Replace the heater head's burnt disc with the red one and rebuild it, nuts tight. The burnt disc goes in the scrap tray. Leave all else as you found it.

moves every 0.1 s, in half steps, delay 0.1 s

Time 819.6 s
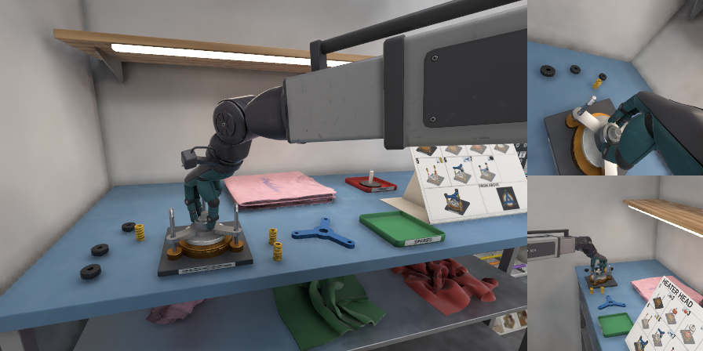C516 R473555359501600501430500571032t515521622i524567623m506569623r492529564l483531556e515500328

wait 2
Rt501515497i499493499m500493498
R501498502t500505499i500498499m500498499
Rt500499500i501500500m500501500r500499500
Ri500501500r500500501
Rm500501500r500501500
R501496502t500499500i499501500r500500499
R503486501t500497500i500503500m500503500r500500499
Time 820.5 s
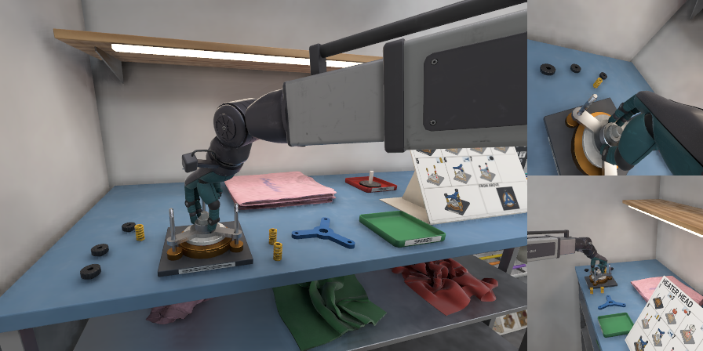C516 R473555360501600501430500571036t515519622i524569623m506571623r493529565l483531556e515501328

R503470501t500494500i500508500m500508500r500500503l500499504
R501448502t500495500i500509500m500508500r499501506l500500504
R501434502t500499500i500506500l499501507
R503432503500502500500t500502500l500500505
R509440501500508500500r500501503l500501508
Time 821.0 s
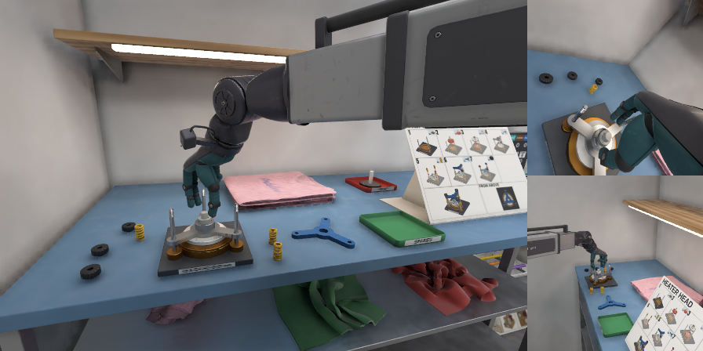C516 R473545359501600501430500571050t515514622i523578623m506579623r492530570l483531561e515492327

R523458498500522500500r500501503
R538476494498538501500r500501503l500501506
R555490492498556501500r499501503
R565498490500570500500
R575500488500580500500r500500502
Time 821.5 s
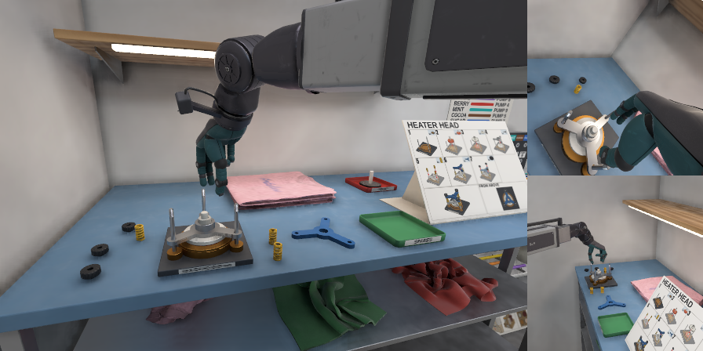C516 R481535358501600500452500588048t515516622i523579623m506579623r492531576l482532569e518484322

R580500486500586500500
R582504485500588500500
R580512486499586498500
R575536488499580498500
R565562490499570498500
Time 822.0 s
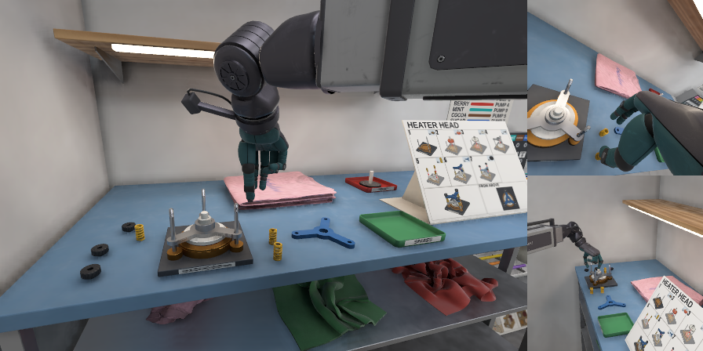C516 R502536354499600500528501596048t515516622i523579623m506579623r492532578l482532570e520485314

R545578493499548498500
R523578498499524496500
R509564501
R503546503
R503524501
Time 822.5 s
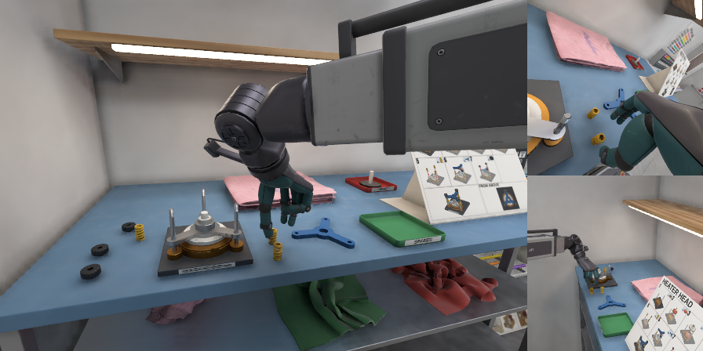C516 R511554352500600500561500580048t515516622i523579623m506579623r492532578l482532570e519500315

R501510502
hold
hold
hold
R501506504t500503500i500497500m500496500
R501514504t500504500i500495500m500494500
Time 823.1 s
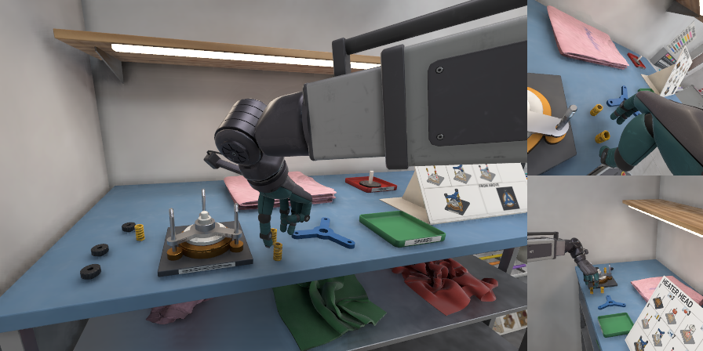C516 R511558352500600500561500580048t515516622i523579623m506579623r492532578l482532570e519503315

R501520502i500495500m500494500
R501520502t500503500i500495500m500494500
R501518502t500503500i500495500m500494500
R501516502t500504500i500494500m500494500
R501512502t500505500i500494500m500494500
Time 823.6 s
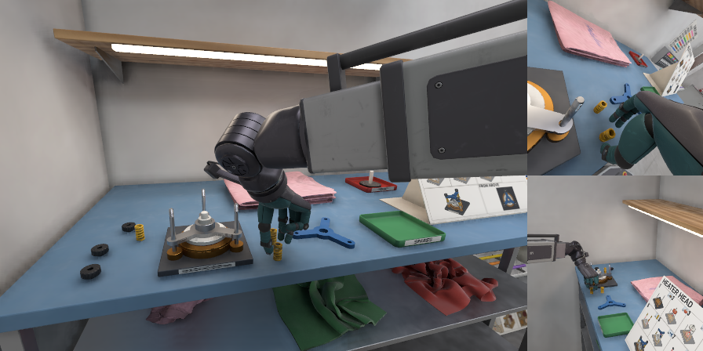C516 R511562352500600500561500580035t515520622i523571623m506570623r492532578l482532570e518506315

R501508502t500506500i500494500m500494500
Rt500506500i500494500m500494500
Rt500506499i500494499m500494499
R503500503t500506500i500495499m500494500
Rt500505500m500494500
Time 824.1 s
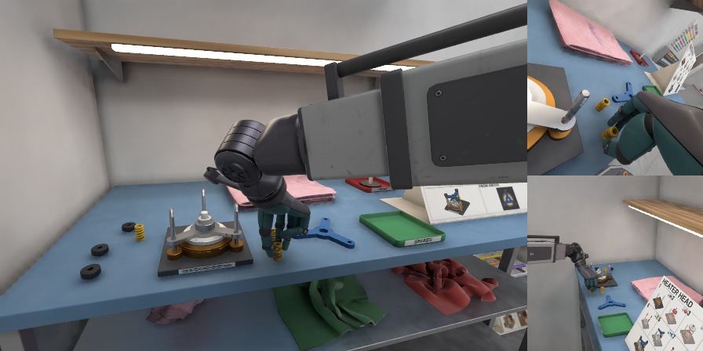C516 R511564352500600500560500580018t515529622i523562623m506561623r492532578l482532570e518508315

Rt500505500m500495500
R501500502t500500499m500500499
hold
hold
hold
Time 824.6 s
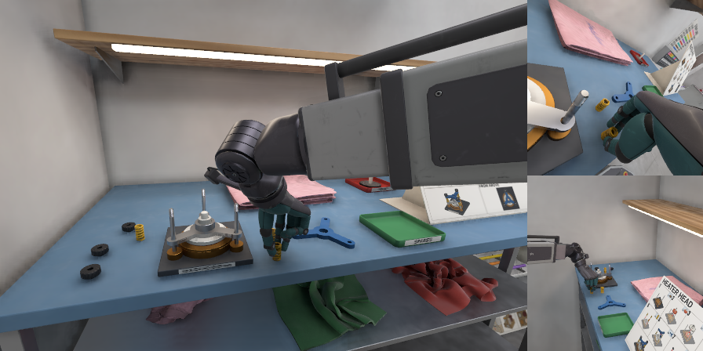C516 R511564352500600500561500580013t515531622i524559622m506558623r492532578l482532570e518508315

Rt500505499i500503500m500498499
Rt501510498i499500500m500496499r500499496l501500497
Rt500506499i500501500m500497499l502499496
R501496502t500503499r500499496
R501486502m499496498r500499496l501500497
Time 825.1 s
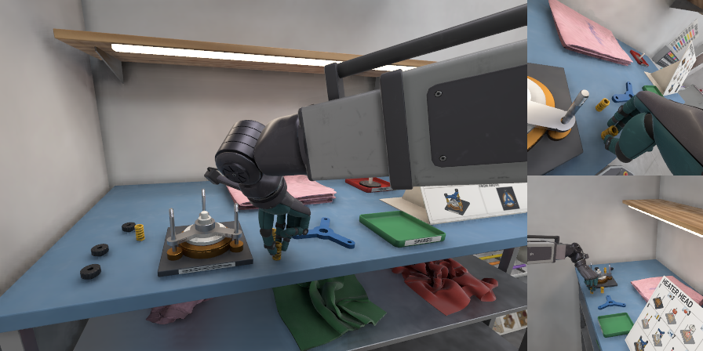C516 R511564352500600500561500580011t516534622i523561622m507558623r492531575l482531568e518508315

R501470502t499503499i500499500r500499496
R503450503t499504499r500499496l501500498
R503430503r500499496l501500498
R499414503t500505499m500496499l501500498
R492406501500496500500i500499500r500500497l501500498
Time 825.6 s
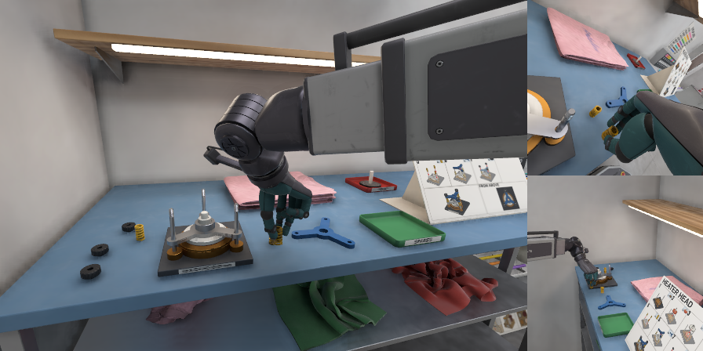C516 R511554352500600500561500580011t515533622i524561622m506558623r492529571l483531563e519499315

R470410499500486500500t500506498m500495498r500500497l501500498
R447420497500476500500t499507497i499498499m500494497r500500496l501500497
R423444495500464500500r499500496
R408470495500456500500t499508498i500497500m500493498r499500496l500500498
R399488494501452502500
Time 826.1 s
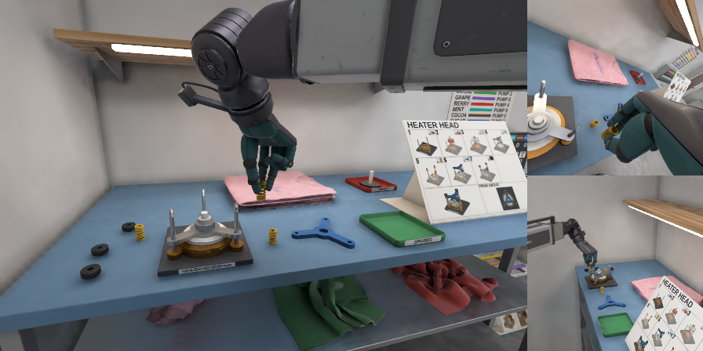C516 R500532351500600500546500589010t516534621i523560622m506557623r492529566l483531559e513482313

R399494494499452503500
R398498492499452503500
R401498493501454502500
R416500494501460502500
R434504496499468503500
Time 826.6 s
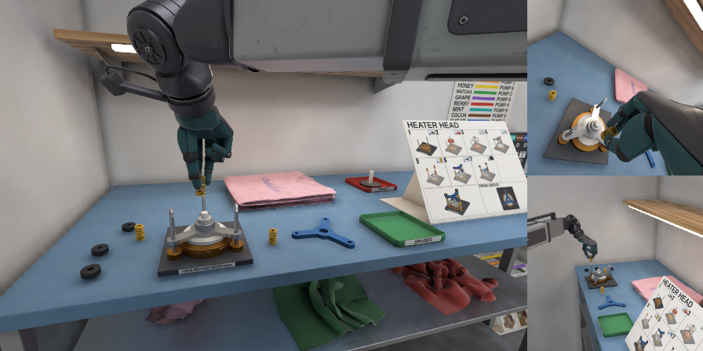C516 R473530349501600500505500600010t515533622i524559622m506557623r492529564l482531558e498480311

R456516498499478503500
R477524500501488502500
R492518501501494502500
R498508501t499508498i499499500l501500500
Rt499506498i499500500m500494497l501500501
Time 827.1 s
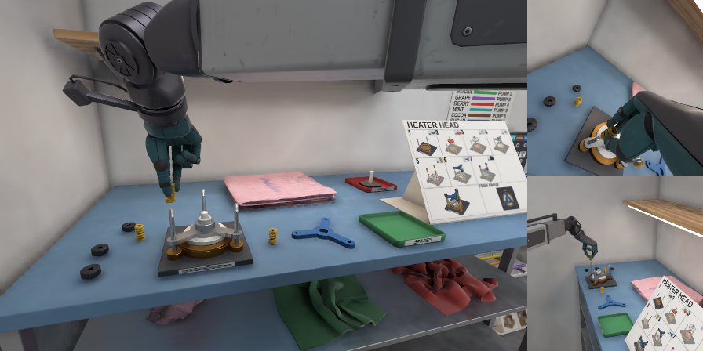C516 R462534347500600500487500599010t515533622i524559622m506557623r492529564l482531558e493483311

Rr500501500l501500502
Rr500500501l501500503
Rm499495498
hold
hold
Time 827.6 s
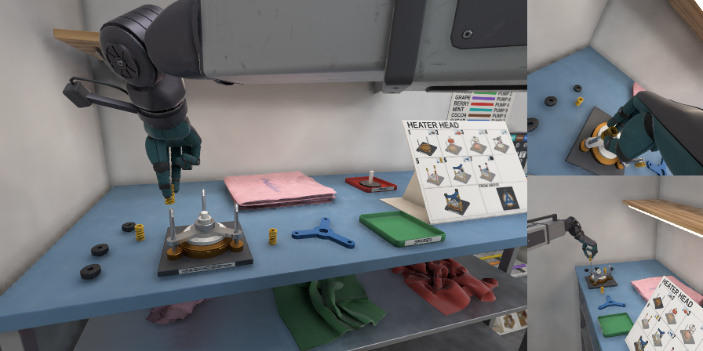C516 R462534347500600500487500599011t515533622i523560622m507557623r492529566l482530559e493483311

R502504506
R502508506501500502500
R502510506
R501508504
R501510504
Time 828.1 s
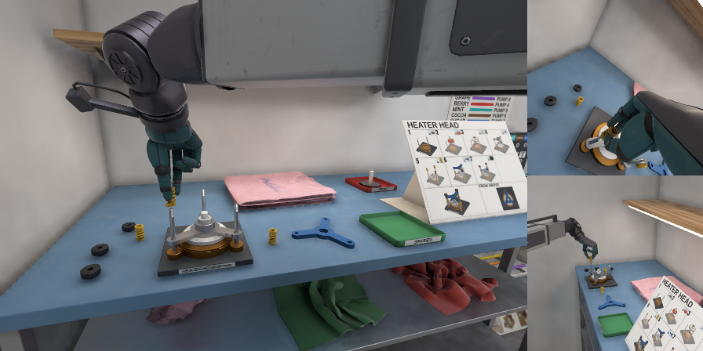C516 R462536348499600500487499599011t515533622i523560622m506557623r492529566l482530560e494485311

R501510502
R501508502
hold
hold
hold
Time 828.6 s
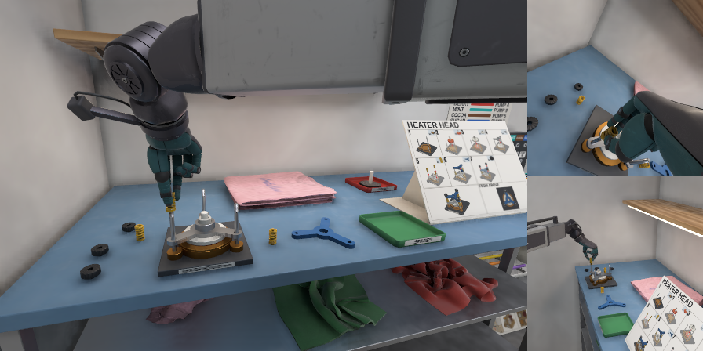C516 R462538348499600501487499599011t515533622i523560622m506557623r492529566l482530560e493487311

R503506503
R503514503
R501522504t499507498m500494497
R501528502
R501536502
R503540501
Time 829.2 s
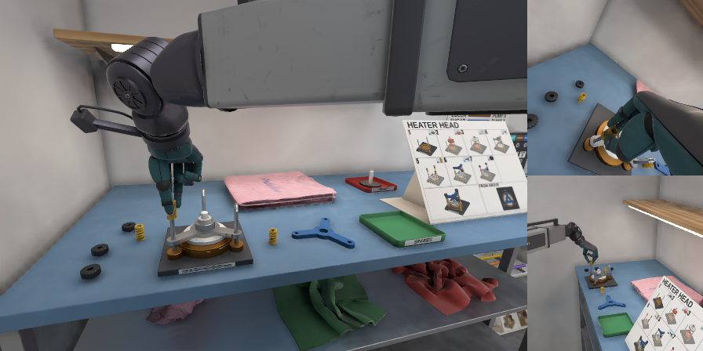C516 R462542348499600500487499599010t515533622i523560622m506557623r492529566l482530560e493491311

R503536503
R501528504
R501518502t499508498r500500498l501501500
R501510502m499494497
Rt499508497
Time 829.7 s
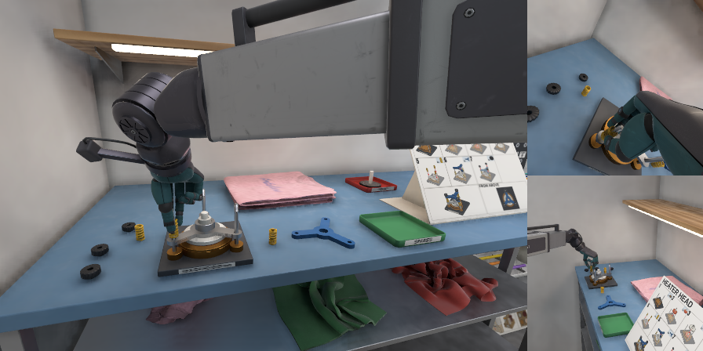C516 R462551348499600501487499599010t515533622i523560622m507557623r492529566l482531559e493498311

Rl501500500
Rt499508497i500499500r499500498
hold
hold
R501500502500498500500t499504499m500497499r500500499
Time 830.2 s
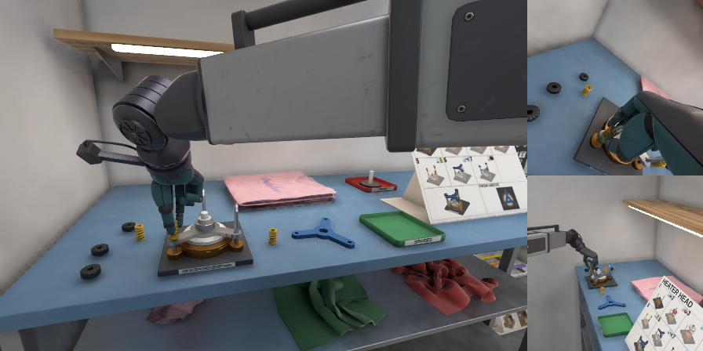C516 R462552348499600501487499599010t515533622i523560622m506557623r492529565l482531558e493498311

R501500502500496500500t501500500i499500500m500499500r501500500l501500500
Rt500499500i500501500m500501500l501500500
R503500503l500500501
Rt500499499i500502500m500501499r499500500l500500501
R503498501t500499500m500501500
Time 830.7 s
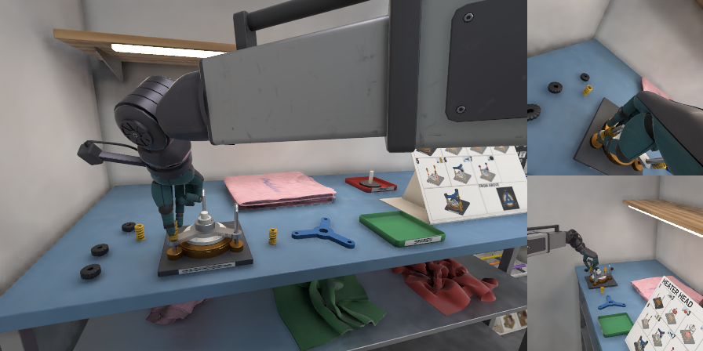C516 R462552348499600501485499599013t515531622i523561623m506558623r493529565l483531558e494498311

R501486502t500495500i500505500m500505500r499500501
R501470502t500493500i500508500m500511500r499501504l500500504
R501452504500502500500t500491500i501510500m500513500r499501506
R503440503t500495500r500501506l501500506
R510440505500504500500r500502505l501500506
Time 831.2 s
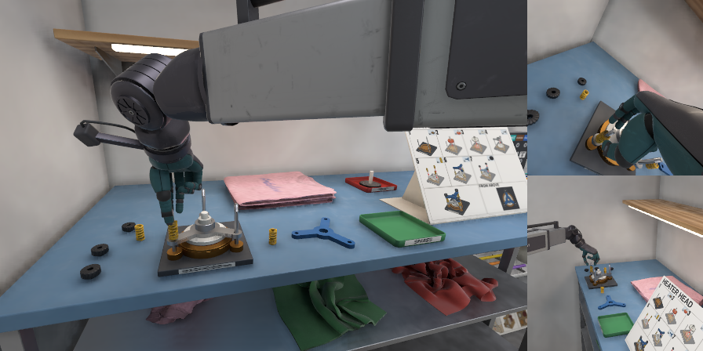C516 R462544348499600501486499599032t515523622i523571623m506570623r491530571l482531562e494493311

R521452509500506500500r500501503
R536470516500506500500r500501503
R554488522500508500500l500501502
R572498530500512500500r500500502l500501502
R585500536499514498500l500501502
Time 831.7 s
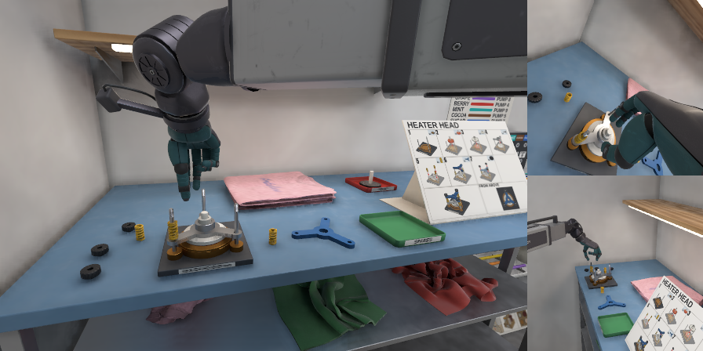C516 R472535351499600501492499600036t515522622i524573623m506573623r492531576l482531568e500485313

R594500538497514499500l500501502
R597500540499516498500l500501502
R596506538500516500500
R594516537500516500500
R584536534499514498500
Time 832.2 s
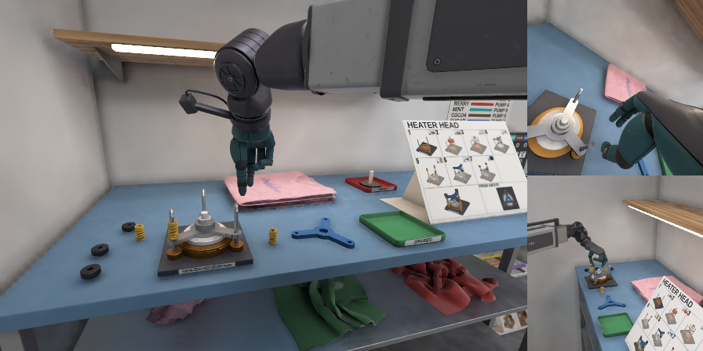C516 R497536361499600500506500600036t515522622i524573623m506573623r492531578l482532570e518485319

R567558530499510498500
R544574519499506498500
R523576510
R508562505502502499500
R503544503
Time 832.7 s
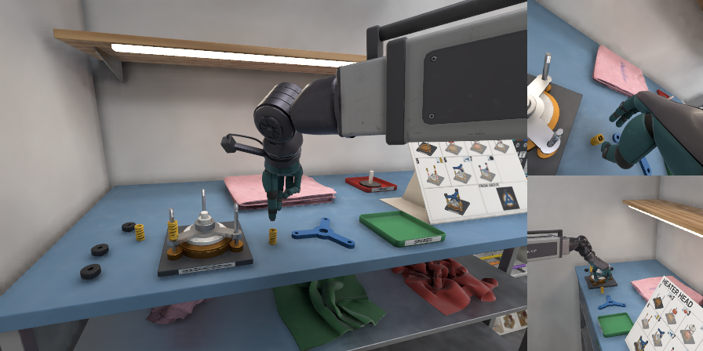C516 R510553366500600499512501599036t515522622i524573623m506573623r492531578l482532570e529497323

R503524501
hold
hold
R501500502
hold
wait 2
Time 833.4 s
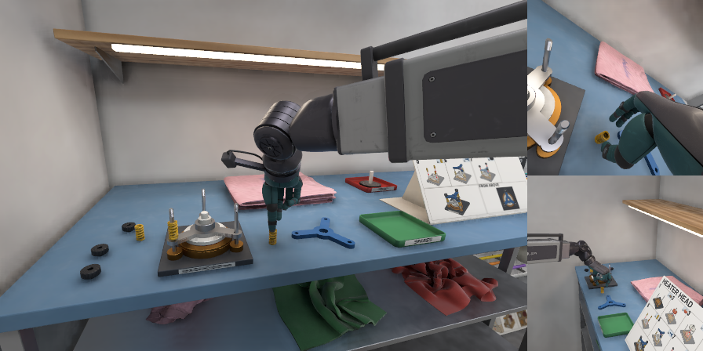C516 R510558366500600500513500599036t515522622i524573623m506573623r492531578l482532570e529503323

R501508502t500503500i500497500m500496500
R501514502t500505500i500496500m500495500
R501518502i500496500m500495500
R500520500t500504500i500496500m500495500
R500520500t500504500i500496500m500495500
